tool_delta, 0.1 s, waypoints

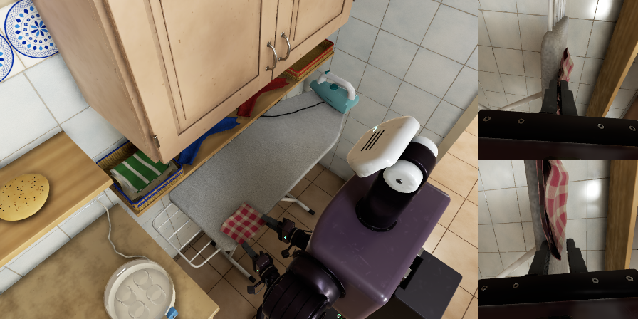R 85 1248 595, -82 10 57, -8 -99 6, 24. L 4 1255 487, -60 11 79, -6 -99 9, 4. Base. Camera 2140, -1 81 58, 100 2 0

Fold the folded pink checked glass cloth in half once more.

R500501500501500500497 L500500500500500500497 B500500500
